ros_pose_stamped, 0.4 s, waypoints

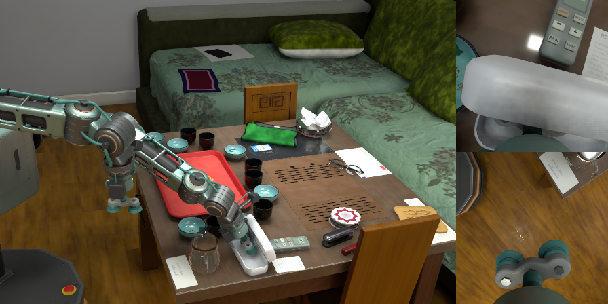R 611 -61 263, 2 6 -100, 91 42 4, 40. L 791 252 16, 34 35 -88, 73 -69 1, 40. Camera 1257 -859 967, -39 79 -48, 89 46 4
right_pose: {position: {x: 0.6109, y: -0.0610, z: 0.2631}, orientation: {x: -0.538, y: -0.843, z: -0.029, w: 0.007}}
right_gripper: {position: 0.0400}
left_pose: {position: {x: 0.7912, y: 0.2524, z: 0.0156}, orientation: {x: -0.889, y: -0.383, z: -0.231, w: 0.095}}
left_gripper: {position: 0.0400}

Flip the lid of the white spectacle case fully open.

right_pose: {position: {x: 0.6109, y: -0.0611, z: 0.2629}, orientation: {x: -0.538, y: -0.843, z: -0.028, w: 0.007}}
left_pose: {position: {x: 0.7869, y: 0.2477, z: -0.0029}, orientation: {x: -0.904, y: -0.390, z: -0.162, w: 0.067}}
